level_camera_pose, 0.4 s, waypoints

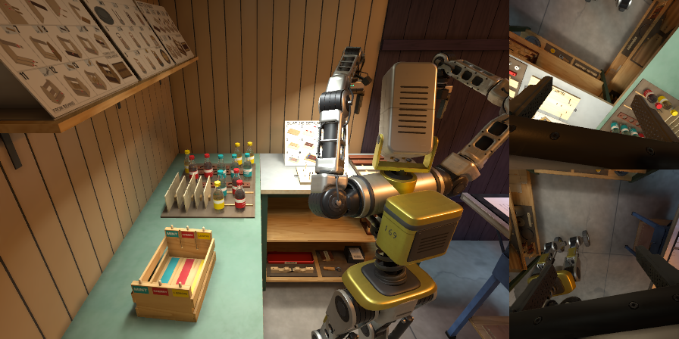R 692 317 1094, 0 100 0, 96 0 29, 110. L 355 300 1097, 0 100 0, -96 0 -29, 110. Base. Camera 826, 0 45 89, 100 0 0
R673579524500600500596500529110 L589575524500600500404500471110 B500500500

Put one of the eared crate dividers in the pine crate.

B524500500
